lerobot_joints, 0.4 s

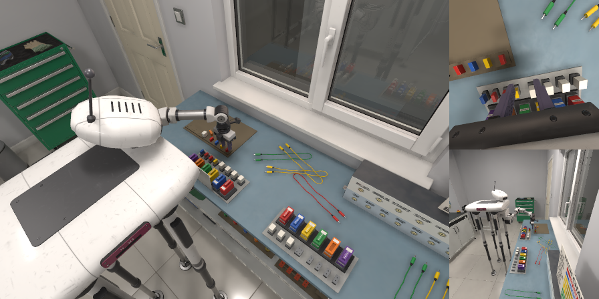R joints -79 100 86 127 80 86 -47, 608 94 132, 1 -1 -100, -1 -100 1, 36. Torso joints 592. Base. Camera 6 -587 1127, 43 51 -75, 67 -73 -10
{"j1.pos": -79.3, "j2.pos": 100.2, "j3.pos": 86.0, "j4.pos": 127.4, "j5.pos": 79.5, "j6.pos": 86.2, "j7.pos": -47.4, "grip.pos": 33, "t1.pos": 591.7, "forward.pos": 0.0, "left.pos": 0.0, "turn_left.pos": 0.0}

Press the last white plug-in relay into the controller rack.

{"j1.pos": -86.4, "j2.pos": 98.9, "j3.pos": 87.5, "j4.pos": 113.9, "j5.pos": 81.0, "j6.pos": 88.0, "j7.pos": -26.8, "grip.pos": 33, "t1.pos": 591.7, "forward.pos": 0.0, "left.pos": 0.1, "turn_left.pos": 0.0}
